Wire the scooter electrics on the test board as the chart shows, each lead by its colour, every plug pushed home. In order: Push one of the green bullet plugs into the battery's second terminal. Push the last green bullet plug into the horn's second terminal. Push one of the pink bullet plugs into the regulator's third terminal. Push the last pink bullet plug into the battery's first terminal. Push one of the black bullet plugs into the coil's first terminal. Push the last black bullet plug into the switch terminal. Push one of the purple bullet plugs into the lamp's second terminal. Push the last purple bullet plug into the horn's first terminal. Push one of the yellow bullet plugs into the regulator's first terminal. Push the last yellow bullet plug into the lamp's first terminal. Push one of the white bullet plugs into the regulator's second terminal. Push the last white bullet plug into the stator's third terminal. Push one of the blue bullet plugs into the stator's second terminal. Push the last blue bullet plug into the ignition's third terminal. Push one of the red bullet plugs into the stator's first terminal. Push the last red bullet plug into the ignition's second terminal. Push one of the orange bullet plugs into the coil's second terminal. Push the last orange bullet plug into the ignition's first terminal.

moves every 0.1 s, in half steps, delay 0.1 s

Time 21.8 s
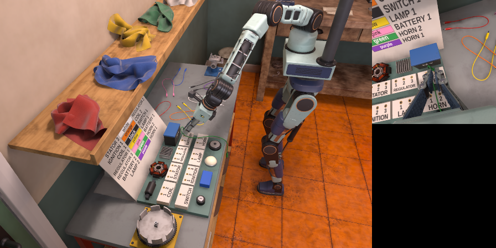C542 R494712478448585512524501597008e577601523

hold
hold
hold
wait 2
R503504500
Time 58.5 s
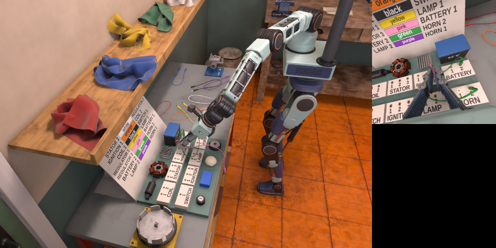C542 R490714458441580512525503597008e580626514

R502524501
R502528501500500497500
R504532501
R504532501
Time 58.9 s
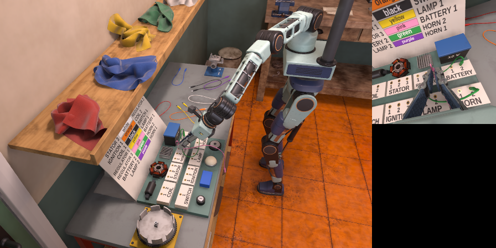C542 R489716458441580512525504597008e580627514

R504528501
hold
hold
R503516500
R502504501499500494514
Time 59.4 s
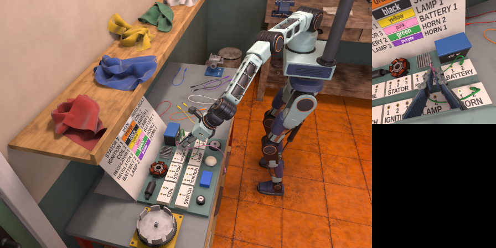C542 R489716458440579512525504597008e580627514

R502502501
hold
hold
R500500500501500498500
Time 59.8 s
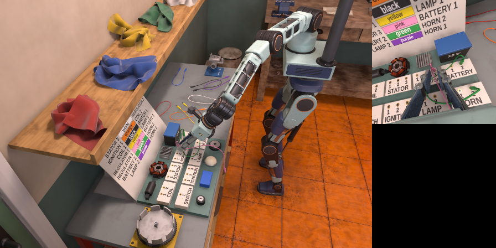C542 R490716458442580512525504597022e580626514

hold
hold
hold
R506478499
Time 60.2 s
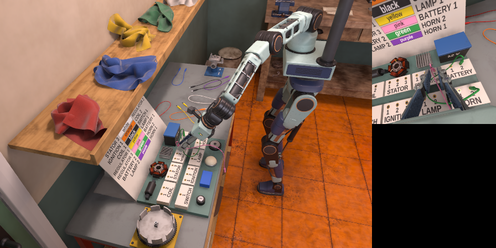C542 R490716458442581513525503597022e580627514

R512454497
R526432490
R542430482500502497500
R568446465501504496500
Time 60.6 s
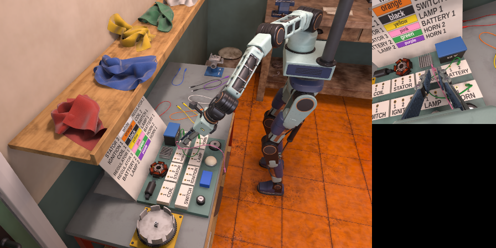C542 R494705456442581512525503597022e582614514

R591472452503504492504
R601498442503504490500
R600514441502504491508
R598528443502502491500
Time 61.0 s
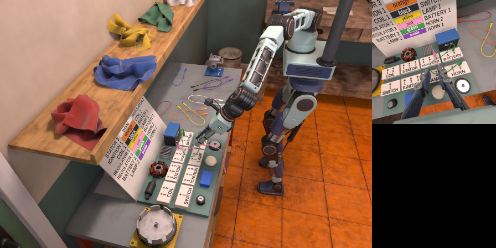C542 R513700446447584514528501596028e591612507

R595538440502500491500
R589550438500494490500
R578564439499488492500
R555584446498480493500
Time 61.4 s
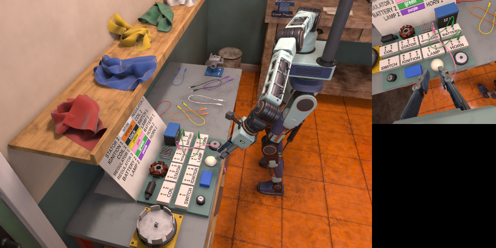C542 R534710433452587514525498597030e600625500

R531600453495472493500
R509594469494474495500
R499576482494480498500
R495554491
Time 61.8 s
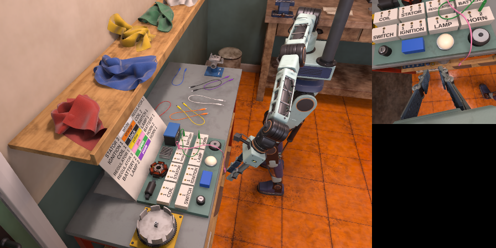C542 R540729425454589504509500600030e602638499

R495534496497494500500
R500518497
R498504499
hold
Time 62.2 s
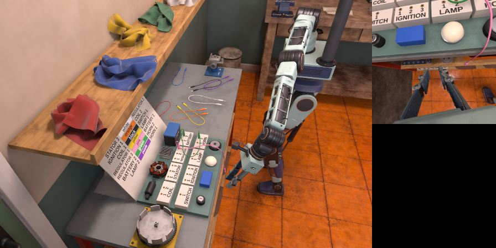C542 R539735424454589501505501600030e602642500

hold
hold
R504506518500500500510
R510514539e469424507
R512516555
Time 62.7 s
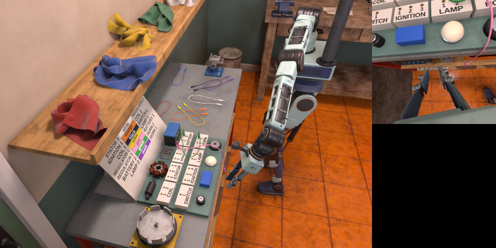C542 R540736427454589501505501600032e599634500

R517524569500500497500
R517530582501500496500
R516534584499500494500
R510532574
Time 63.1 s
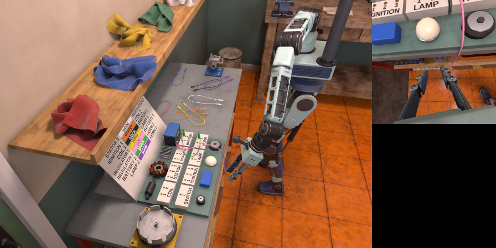C542 R543742442455589500504502600040e596619503

R501530560501502496500
R498524542
R491516524
R493510512501500498500
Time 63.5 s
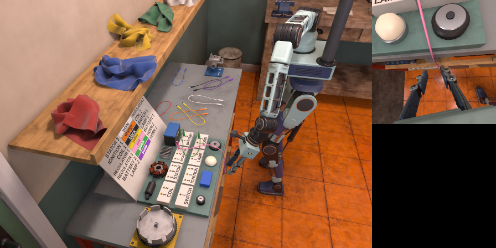C542 R543748453457590500505502600040e594616505

hold
R499502502
hold
hold
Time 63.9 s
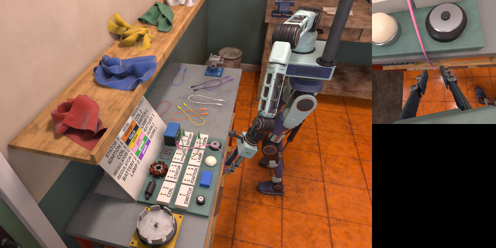C542 R542749454458591500505502600040e593617505

hold
R492508501498500496488
R482518504498500493500
R478522508499500492500
R481518505498500493500
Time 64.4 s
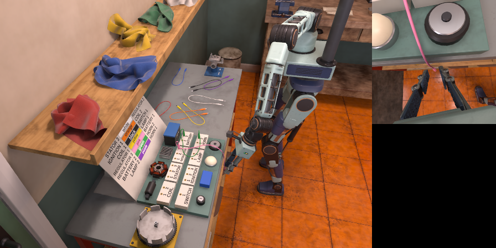C542 R540751455461592500505503600028e589620507

R488510503498500496500
hold
R500500500
R500500500500500500472
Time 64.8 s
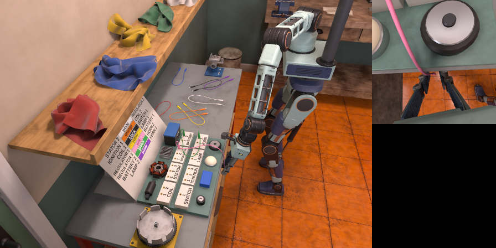C542 R538753455463593499505503600028e587621509

hold
hold
hold
hold
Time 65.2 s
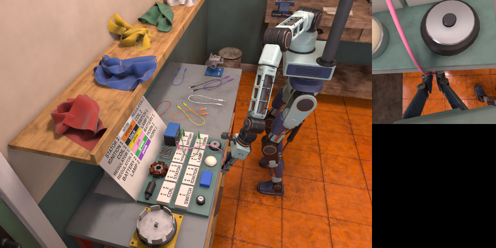C542 R538753455463593499505503600008e587622509

hold
hold
hold
R511480499
R525460494e505458504
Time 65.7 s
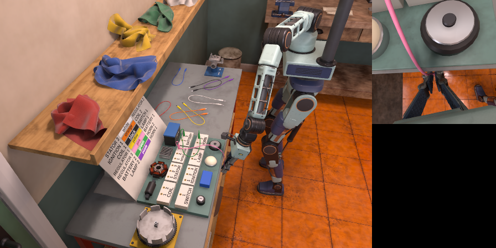C542 R538752455463593499505503600008e587620509

R537438488503498500500e513446500
R545426485e521440496
R556414480507500501500
R560406481509500502500
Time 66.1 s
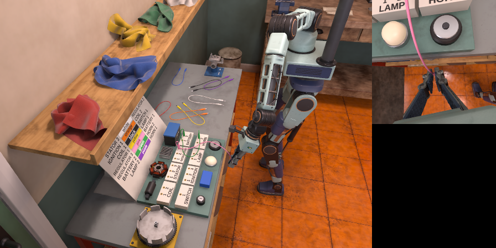C542 R548736452463593500504501600008e592606509

R558398482509500502500
R548394487509500502500
R526390493509502502500
R500392500509504505500
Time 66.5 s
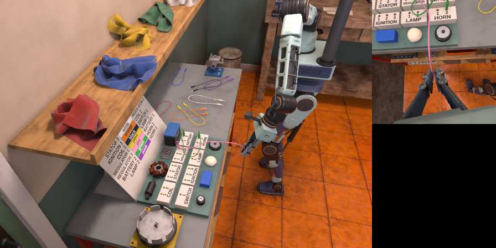C542 R558713450461592505504496600008e599591510

R463402512506506505500e495460526
R430422524503508505500e478472531
R403442533501510506500e470484532
R393458536498510506500
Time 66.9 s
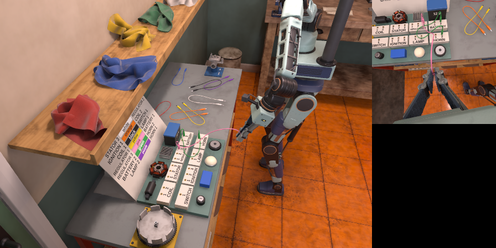C542 R545695454458590510510494599008e596584517

R393470536498508506500
R389476538497508508500
R389484538497508508500
R388492536497508508500
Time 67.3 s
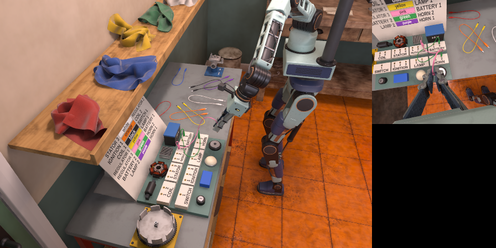C542 R521690462455588511517497599008e589585522

R389500538497508508500
R389512538497508508500
R402536535498506506500
R418560527498504506500
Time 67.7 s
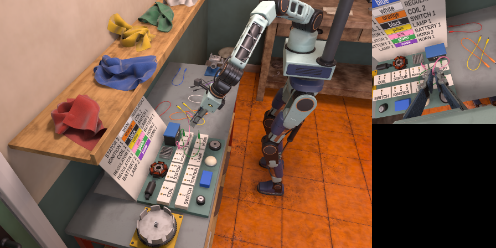C542 R497693469452587512523499597008e580595524

R448570515
R478568506498502503500e481550498
R496554502
R500538500
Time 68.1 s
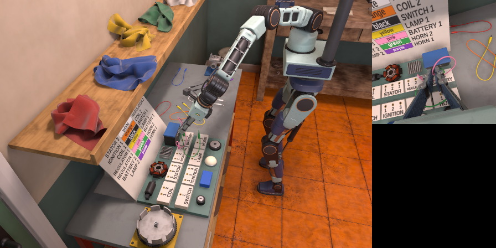C542 R490707472451586512525501597008e575607524

R501518498
R501504498
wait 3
R501502498
R505504497503500500500
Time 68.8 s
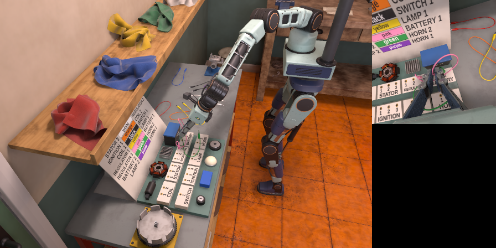C542 R490709472450586512524501597008e575608523

R508508496
hold
R499506502
R496506502
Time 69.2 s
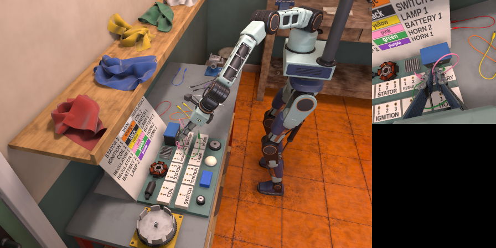C542 R491710471450586513524499597008e575609522

R496506502
R496504502
R496504502
R496504502
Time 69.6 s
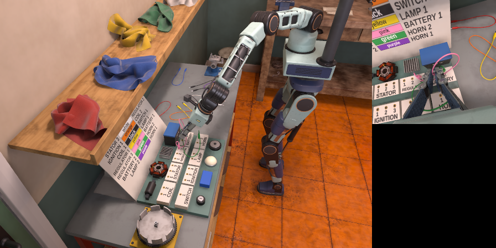C542 R491712471451586513524499597008e575611522

R496504502
R496504502
R496506502
R496506502
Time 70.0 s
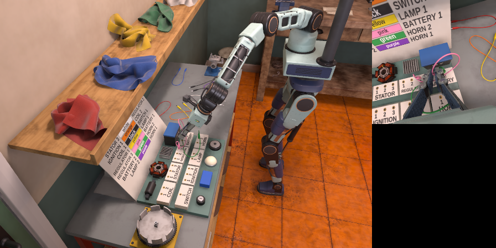C542 R490713472451586513524499597008e574612522

R496506502
R496504502
R500500500
hold
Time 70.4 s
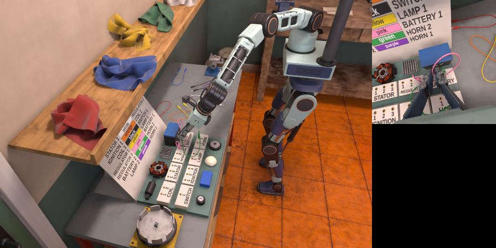C542 R489713472451586513524500597008e574612522

hold
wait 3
R500502500
R501506498
R501508498
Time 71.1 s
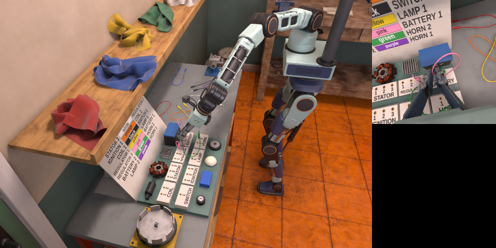C542 R489713472451586513524500597008e574612522

R500508500
hold
R500506500
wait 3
R500512500
R500516500
